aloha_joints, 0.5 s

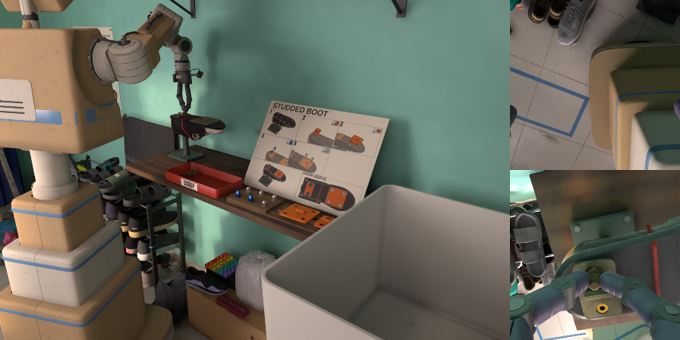R joints 115 -3 -143 48 -61 52 -87, 529 -194 948, 0 -1 -100, -63 -77 1, 6, tips 0 -12 146, 0 11 146. L joints 3 17 -35 120 35 -115 94, 272 219 726, 0 0 -100, 0 -100 0, 126, tips 0 75 146, 0 -74 147. Torso joints 459. Base. Camera -911 -860 1269, 91 24 -35, 25 -97 0
[0.049, 0.291, -0.619, 2.098, 0.607, -2.010, 1.646, 1.00, 0.000, 0.075, 0.146, 0.000, -0.074, 0.147, 2.005, -0.060, -2.501, 0.834, -1.069, 0.914, -1.516, 0.05, 0.000, -0.012, 0.146, 0.000, 0.011, 0.146, 0.459, 0.000, 0.000, 0.000]

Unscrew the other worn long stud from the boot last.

[0.050, 0.290, -0.619, 2.097, 0.607, -2.010, 1.645, 1.00, 0.000, 0.075, 0.146, 0.000, -0.074, 0.147, 2.003, -0.054, -2.497, 0.844, -1.060, 0.910, -1.529, 0.11, 0.000, -0.016, 0.146, 0.000, 0.014, 0.146, 0.459, 0.000, 0.000, 0.000]
